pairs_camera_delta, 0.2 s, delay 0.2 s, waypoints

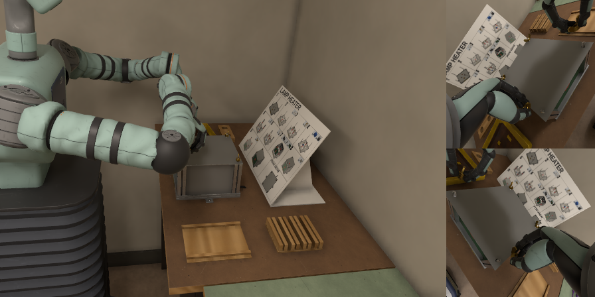R -100 0 1133, -30 89 35, 87 10 47, 5, tips 13 30 104, 20 48 105, 5 47 105. L -138 -88 1299, -32 84 45, -95 -30 -11, 5, tips 13 -29 104, 20 -47 105, 6 -48 105. Base. Camera 708, 8 -89 -46

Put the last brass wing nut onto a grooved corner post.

R: position x=-18 y=+9 z=+12 rotation rx=-0.8 ry=-0.6 rz=+1.8 grip=-5 thumb thumb_x=+1 thumb_y=+14 thumb_z=-5 index index_x=-2 index_y=-8 index_z=-3 middle middle_x=-1 middle_y=-6 middle_z=-3 | L: position x=-14 y=+17 z=-4 rotation rx=-0.3 ry=-2.7 rz=+0.9 grip=-5 thumb thumb_x=+2 thumb_y=-16 thumb_z=-6 index index_x=-1 index_y=+7 index_z=-2 middle middle_x=-1 middle_y=+8 middle_z=-4 | base forward=+0 left=+0 turn_left=+0.0
